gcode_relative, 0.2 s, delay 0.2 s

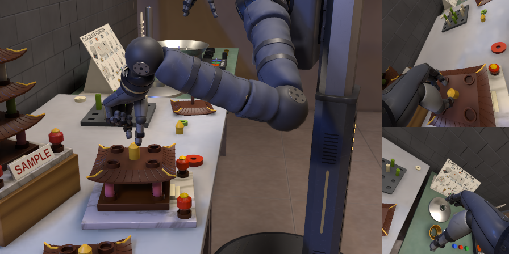R 438 -319 316, 0 0 -100, 100 5 0, 96, tips 15 -12 123, 21 106 124, 4 106 125, -13 107 122, -28 104 102. L 260 558 157, -2 0 -100, -81 59 2, 18, tips 15 -24 124, 15 -71 125, 6 -43 73, -10 -40 63, -22 -40 57. Base. Camera -232 1452 540, 35 -87 -34, -93 -37 0

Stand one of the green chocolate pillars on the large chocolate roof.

T2 G91 G1 X20.3 Y-41.8 Z-2.2 A0.1 B0.0 C0.5 S18.8
T2 M100 (thumb) -0.2 1.5 0.0
T2 M100 (ring) -0.2 -0.2 1.4
